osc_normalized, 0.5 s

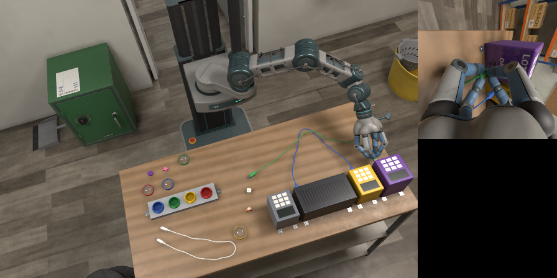R 611 532 839, 75 2 -66, 47 -71 52, 16, tips 0 -21 157, 12 0 154, 0 14 154, -21 0 157. Base. Camera 1169 -155 2186, -53 4 -84, 26 96 -12

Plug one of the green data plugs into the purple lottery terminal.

[0.069, 0.033, -0.013, -0.025, 0.030, -0.050, 0.77, 0.000, -0.006, 0.003, 0.023, 0.000, 0.009, 0.000, 0.017, 0.006, -0.022, 0.000, 0.012, 0.000, 0.000, 0.000]
